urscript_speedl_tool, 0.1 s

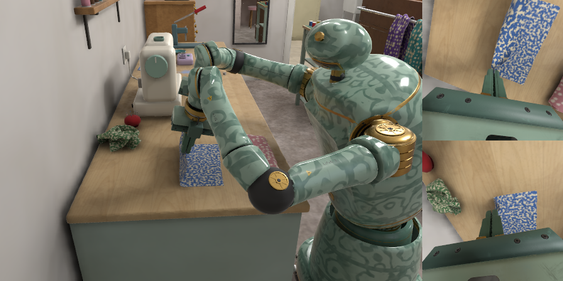R -72 445 1044, -29 96 0, 96 29 0, 2. L -67 441 819, -26 93 24, 96 23 16, 2. Base. Camera 686, 0 46 89, 100 0 0

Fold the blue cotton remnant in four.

speedl(in_tool([-0.001, 0.079, 0.012, 0.24, -0.01, 0.01]), a=5) # right
rq_move(255) # right
speedl(in_tool([-0.017, 0.084, 0.013, 0.24, 0.00, 0.05]), a=5) # left
rq_move(255) # left
set_base([0.000, 0.000, 0.00])
